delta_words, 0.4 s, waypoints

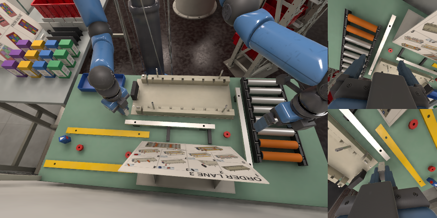R -216 587 287, 0 100 -1, -58 -1 -82, 17. L 327 478 165, 0 100 0, -99 0 -13, 94. Base. Camera 730, -6 90 43, 100 6 0

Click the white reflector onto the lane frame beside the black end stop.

R right 42 down 20 away 48 tipaway 1 ccw 30 close 8 L right 0 B500500500
